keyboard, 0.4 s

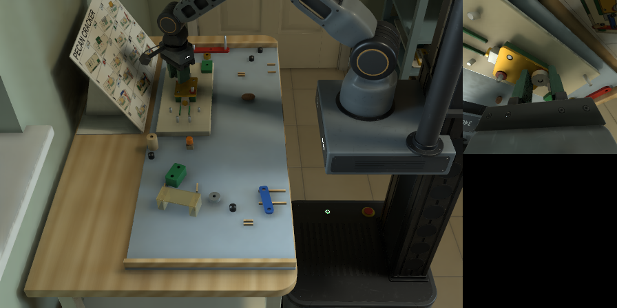R -175 946 1308, 0 100 0, -69 0 73, 31. Base. Camera 1025, -2 70 72, 100 2 0

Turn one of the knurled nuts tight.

> e5 x31
